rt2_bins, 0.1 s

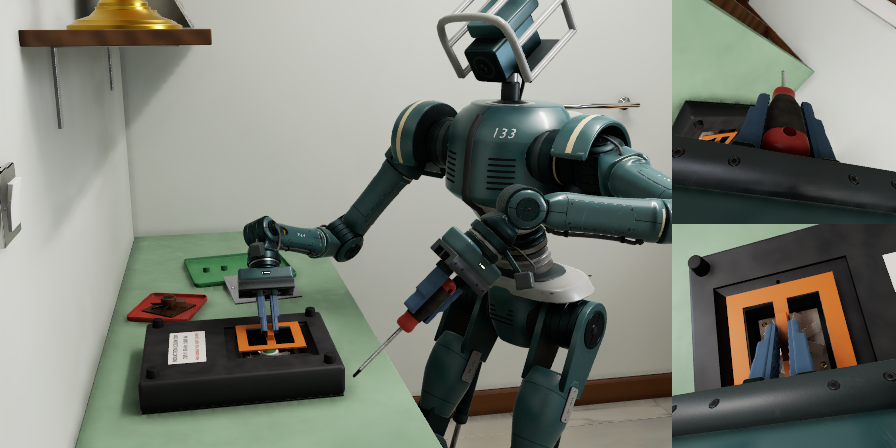R 533 -171 90, 34 58 -74, 87 -49 1, 11. L 565 265 260, 61 -36 -70, 77 7 63, 31. Base. Camera 1336 992 659, -62 -74 -25, -77 64 -1

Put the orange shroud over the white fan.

0 128 128 127 128 128 128 254 128 128 128 128 128 128 254 128 128 128
